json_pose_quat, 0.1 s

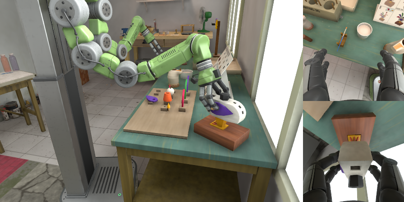R 632 -277 134, 30 -36 -88, 76 65 -1, 52, tips 19 -34 146, 18 34 146, -18 34 146, -18 -34 146. L 409 551 200, 57 2 -82, 4 -100 0, 126, tips 18 74 147, 18 -74 147, -18 -74 147, -18 74 147. Base. Camera 399 -1003 490, -4 91 -41, 100 2 -4
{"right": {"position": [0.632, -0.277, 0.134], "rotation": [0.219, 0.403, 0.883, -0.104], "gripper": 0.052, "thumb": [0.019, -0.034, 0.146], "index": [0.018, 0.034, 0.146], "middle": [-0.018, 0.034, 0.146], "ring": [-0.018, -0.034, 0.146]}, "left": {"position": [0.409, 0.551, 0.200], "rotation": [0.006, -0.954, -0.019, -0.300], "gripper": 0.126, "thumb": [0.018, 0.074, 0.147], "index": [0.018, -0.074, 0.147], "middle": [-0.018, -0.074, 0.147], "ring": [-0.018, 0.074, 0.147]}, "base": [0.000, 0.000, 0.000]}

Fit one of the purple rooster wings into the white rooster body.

{"right": {"position": [0.635, -0.274, 0.136], "rotation": [0.220, 0.404, 0.882, -0.103], "gripper": 0.037, "thumb": [0.019, -0.008, 0.137], "index": [0.018, -0.011, 0.126], "middle": [-0.018, -0.012, 0.125], "ring": [-0.018, 0.013, 0.124]}}
